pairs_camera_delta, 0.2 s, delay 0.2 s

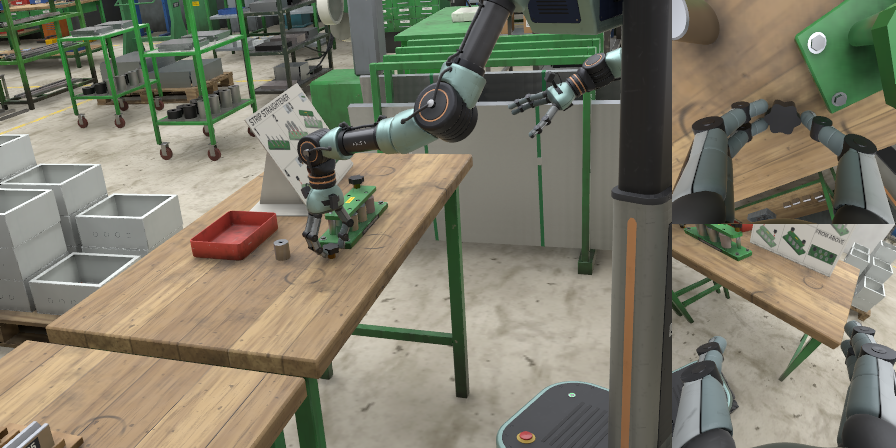R 520 -287 2154, -81 54 22, -16 -57 80, 126, tips 0 -75 146, 12 74 147, -12 74 147. L -11 50 1770, 11 92 37, 82 -29 48, 36, tips 0 27 145, 12 -25 146, -12 -25 146. Base. Camera 722, -11 -92 -37

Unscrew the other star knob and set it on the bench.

R: position x=+0 y=+0 z=+0 rotation rx=+0.0 ry=+0.0 rz=+0.0 | L: position x=-5 y=-42 z=-16 rotation rx=+0.6 ry=+5.5 rz=+2.1 grip=+28 thumb thumb_x=+0 thumb_y=+14 thumb_z=+0 index index_x=+0 index_y=-15 index_z=+0 middle middle_x=+0 middle_y=-15 middle_z=+0 | base forward=+0 left=+0 turn_left=+0.0
